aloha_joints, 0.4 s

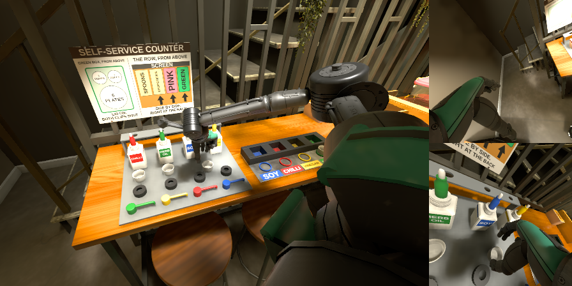R joints 104 68 -122 106 52 -78 108, 473 -406 81, 0 0 -100, 49 -87 0, 53, tips 15 13 124, 23 81 125, 7 80 125, -10 41 66, -22 39 60. L joints 22 117 25 99 117 -93 19, 326 375 537, 0 0 -100, -100 0 0, 96, tips 15 12 123, 21 -106 124, 4 -106 125, -13 -107 122, -28 -104 102. Torso joints 400. Base. Head -45 36. Camera 67 -62 524, 57 -57 -59, -71 -71 1
[0.389, 2.049, 0.431, 1.734, 2.047, -1.616, 0.339, 1.00, 0.015, 0.012, 0.123, 0.021, -0.106, 0.124, 0.004, -0.106, 0.125, -0.013, -0.107, 0.122, -0.028, -0.104, 0.102, 1.812, 1.191, -2.126, 1.852, 0.907, -1.365, 1.882, 0.55, 0.015, 0.013, 0.124, 0.023, 0.081, 0.125, 0.007, 0.080, 0.125, -0.010, 0.041, 0.066, -0.022, 0.039, 0.060, 0.400, 0.000, 0.000, 0.000, -0.785, 0.627]

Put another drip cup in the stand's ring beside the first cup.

[0.389, 2.048, 0.430, 1.734, 2.046, -1.616, 0.339, 1.00, 0.015, 0.012, 0.123, 0.021, -0.106, 0.124, 0.004, -0.106, 0.125, -0.013, -0.107, 0.122, -0.028, -0.104, 0.102, 1.825, 1.343, -2.136, 1.943, 0.818, -1.200, 1.619, 0.55, 0.015, 0.013, 0.124, 0.023, 0.081, 0.125, 0.007, 0.081, 0.125, -0.010, 0.041, 0.066, -0.021, 0.039, 0.059, 0.400, 0.000, 0.000, 0.000, -0.785, 0.627]
